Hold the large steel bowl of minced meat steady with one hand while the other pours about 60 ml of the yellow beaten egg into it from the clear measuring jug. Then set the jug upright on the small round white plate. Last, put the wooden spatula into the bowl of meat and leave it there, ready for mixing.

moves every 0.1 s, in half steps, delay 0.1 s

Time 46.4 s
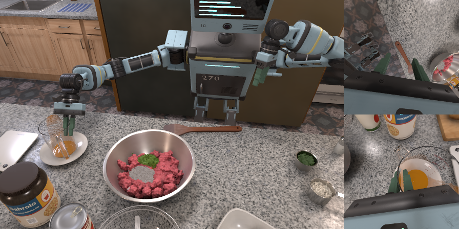C540 R387669429493575434400493503021e420652532 L582636465482596479438473427058e665609474

R499498499500500500528
R500498500
hold
R500500500
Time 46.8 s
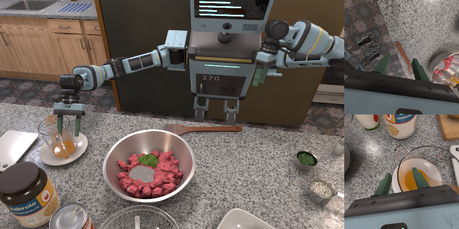C540 R387669429493575434400493503056e420652532 L582636465482596479438473427058e665609474

hold
R500492500
R501476501
R500456503
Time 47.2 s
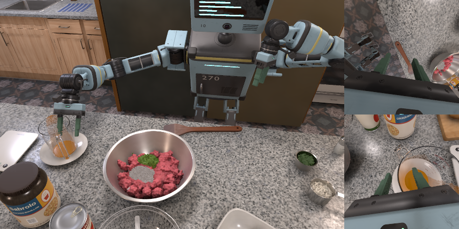C540 R387668429493575434400493503056e421651532 L582636465482596479438473427058e665609474

R500434506
R510428508501496501500
R532440511504490502500
R559464514508484503500
